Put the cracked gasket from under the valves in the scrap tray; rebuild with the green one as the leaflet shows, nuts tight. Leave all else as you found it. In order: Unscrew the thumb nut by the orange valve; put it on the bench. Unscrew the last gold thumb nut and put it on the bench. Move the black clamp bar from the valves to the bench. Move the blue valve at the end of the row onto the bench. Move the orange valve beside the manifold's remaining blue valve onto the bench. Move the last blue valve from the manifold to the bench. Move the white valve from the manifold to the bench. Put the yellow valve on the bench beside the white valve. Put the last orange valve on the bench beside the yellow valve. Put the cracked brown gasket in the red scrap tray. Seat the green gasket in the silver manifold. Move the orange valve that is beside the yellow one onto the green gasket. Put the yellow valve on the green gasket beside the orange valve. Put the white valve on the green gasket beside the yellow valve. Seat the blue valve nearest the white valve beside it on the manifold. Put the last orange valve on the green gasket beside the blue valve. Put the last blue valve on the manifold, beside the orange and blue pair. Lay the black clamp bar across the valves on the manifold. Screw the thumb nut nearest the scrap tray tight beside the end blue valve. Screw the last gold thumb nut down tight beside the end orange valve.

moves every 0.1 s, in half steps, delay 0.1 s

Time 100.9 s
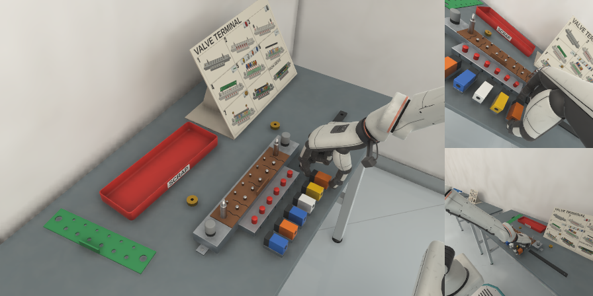C543 R565707439500600500418500557034t521529677i521604678m509564589r486560580l469560572e633573358

Rm500498511r500498510l501499506
Rm499500508l500499504
Rm499501506r500499506l500500502
R500498500r500500503l500500502
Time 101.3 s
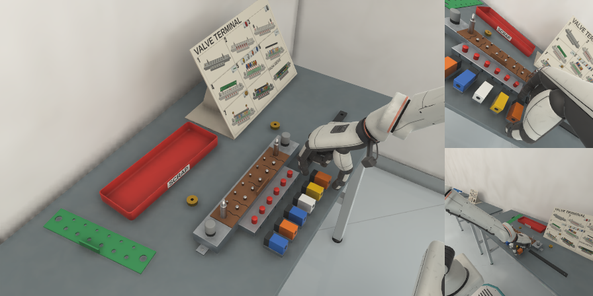C543 R565707439500600500418500557043t521522677i521611678m509561602r486557590l469557579e633573358

R500484500m500500502r500500503l501500502
R500466500l501500502
R501456499l501500502
R501458499l500500502
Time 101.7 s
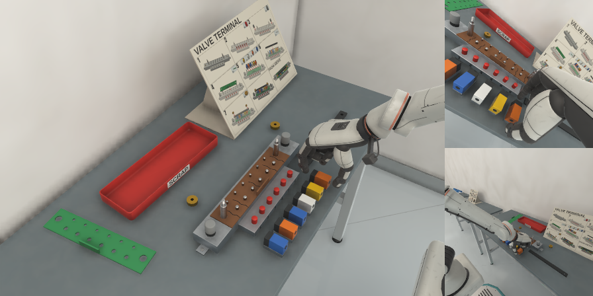C543 R565704440500600500418500557043t521522677i521611678m509562605r486557593l469556582e634573356

R501474501
Rl501499502
R500500500
hold
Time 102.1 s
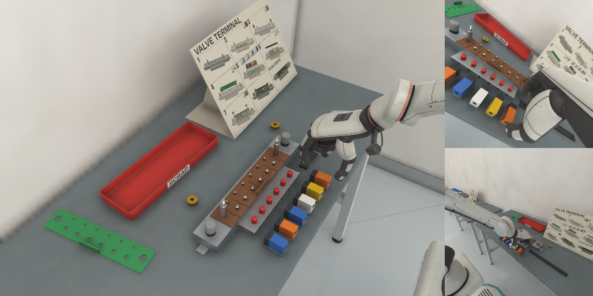C543 R565698440500600500418500557043t521522677i521611678m509562605r486557594l469556584e636573352

hold
hold
R483498496t500506500i500495500
R461496490501500501500t500512500i500489500
R437494485t500513500i500488500
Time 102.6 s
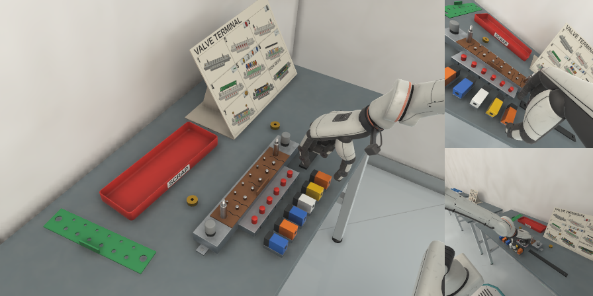C543 R564698439500600500418500557042t521523677i521610678m509562605r486557594l470555585e636573352

R419494480503500503500t500511500i500487500
R408494476t500510500i500487500
R403490475501500504500t500510500i500488500
R406490475501500504500t500509500i500493500
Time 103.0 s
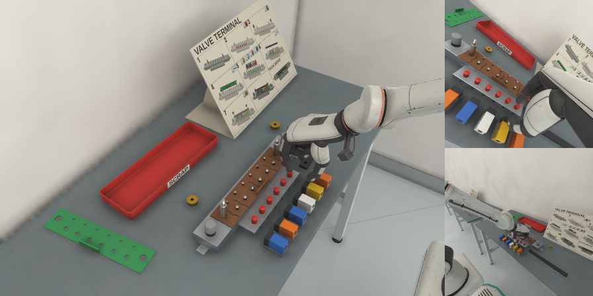C543 R547697436499600502418499557019t521538677i522594679m509562605r486557594l470555585e633573356

R413490477501500504500t500504500i500496500
R430490480501500504500t500500499i500498499
R451492485501500504500t500501500
R475496490
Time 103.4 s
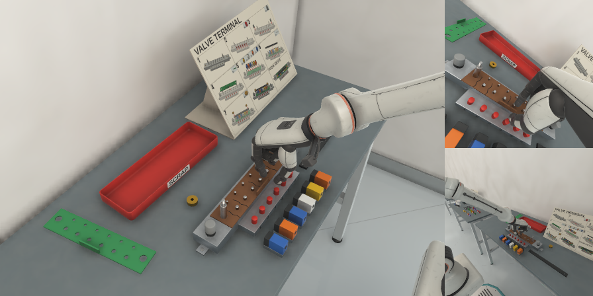C543 R529696431498600502418497557008t522545677i522587678m509562605r486557594l470555585e626574361

hold
hold
hold
R501514499500500503500
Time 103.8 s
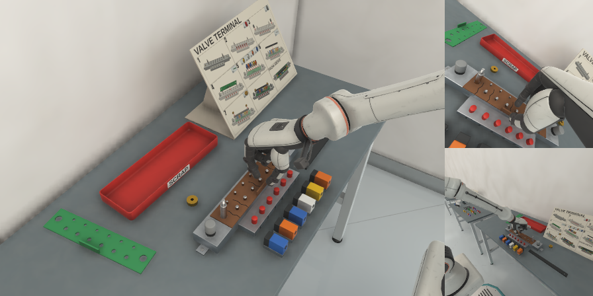C543 R526695430497600503418496557006t522546677i522585678m509562605r486557594l470555585e625574361

R503530500
R503536500
R500530500
R500514500
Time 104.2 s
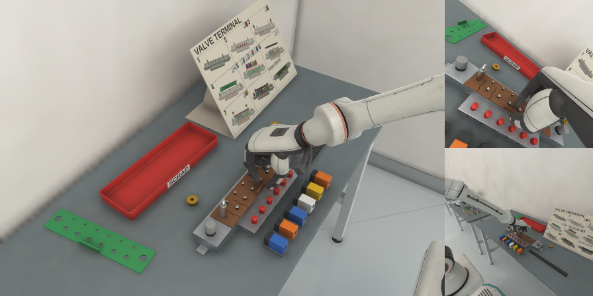C543 R526701430496600503418495557006t522546677i522585678m509562605r486557594l470555585e623575363

hold
R503498500i500501501
hold
hold
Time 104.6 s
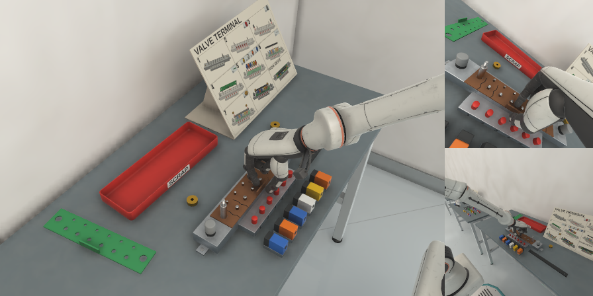C543 R526703430496600503418495557006t522546677i522586678m509562605r486557594l470555585e622575364

Rt500504500i500498500
R501500499t500506500i500494500
Rt500506500
Rt500506500i501494500
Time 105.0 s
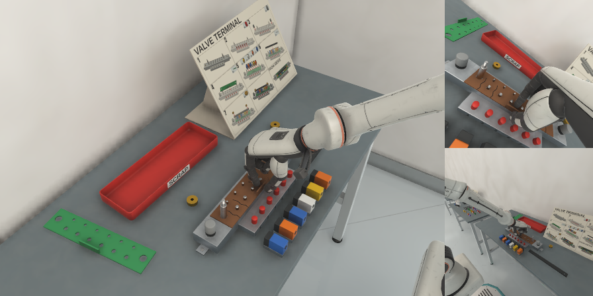C543 R526702430496600503418495557001t522550677i522583679m509562605r486557594l470555585e622575364

Rt500505500i501493500
Rt500505500i501493500
Rt500505498i501493498l500500499
Rt501516494i503484493m500500496r500501496l500501497
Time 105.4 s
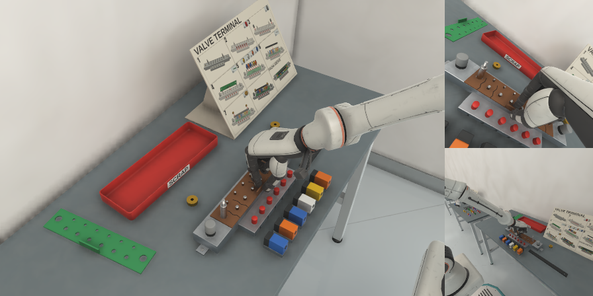C543 R526702430496600503418495557000t522555677i523577679m509562605r486557594l470555585e622575364

Rt503526489i505475488r500500496l501500496
Rt503529488i505473487m500500495r500500496l501501496
R501498499t502529488i502472487m500500495r500500496l501501496
R499488499i499473487r500500496l501501496
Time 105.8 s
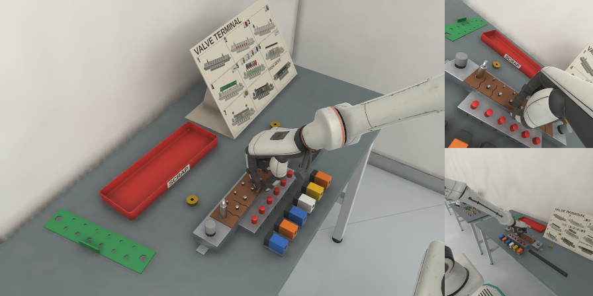C543 R526703430496600503418495557000t523557676i528575678m509562601r486557590l470556580e622575364

R499476501t503529488m500500496r500501496
R499464501t504528488m500500496r500501496l500501497
R501458501
R503454503m500500496r500501496l500501497
